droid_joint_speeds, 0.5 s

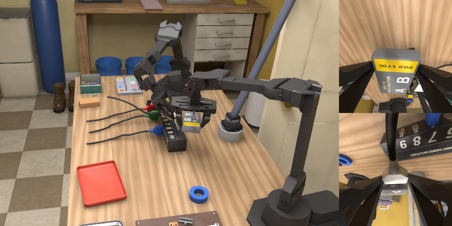R joints 53 35 62 39 88 -110, 262 9 145, -54 32 -78, -38 -92 -12, 39. L joints 60 4 100 12 67 -56, 226 100 151, -9 -23 -97, 92 -39 1, 65. Camera 657 1048 800, -30 -81 -51, -95 31 5

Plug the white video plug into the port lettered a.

[0.03, 0.00, 0.00, 0.00, -0.01, 0.04, 0.48, 0.00, 0.00, 0.00, 0.01, 0.00, 0.00, 0.10]
